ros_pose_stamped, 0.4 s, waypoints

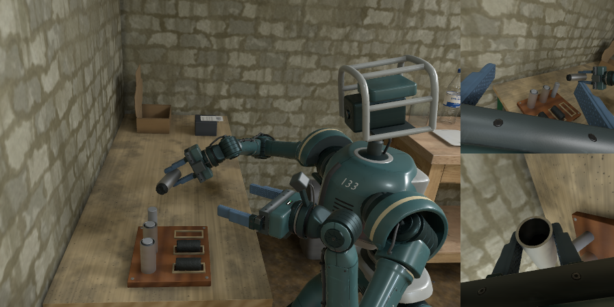R 533 -299 164, 87 -7 -48, -46 18 -87, 41. L 449 197 357, 68 -73 -7, -73 -68 -3, 110. Base. Camera 664 903 780, -23 -89 -40, -97 23 6
right_pose: {position: {x: 0.5330, y: -0.2990, z: 0.1635}, orientation: {x: -0.538, y: 0.671, z: -0.351, w: 0.370}}
right_gripper: {position: 0.0405}
left_pose: {position: {x: 0.4492, y: 0.1972, z: 0.3574}, orientation: {x: 0.667, y: -0.300, z: 0.630, w: 0.262}}
left_gripper: {position: 0.1100}
base: {forward: 0.0000, left: 0.0000, turn_left: 0.000}

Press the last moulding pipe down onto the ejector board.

right_pose: {position: {x: 0.5565, y: -0.2809, z: 0.1530}, orientation: {x: -0.610, y: 0.604, z: -0.393, w: 0.330}}
right_gripper: {position: 0.0306}
left_pose: {position: {x: 0.4490, y: 0.1973, z: 0.3574}, orientation: {x: 0.667, y: -0.300, z: 0.630, w: 0.262}}
base: {forward: -0.0001, left: -0.0001, turn_left: 0.000}
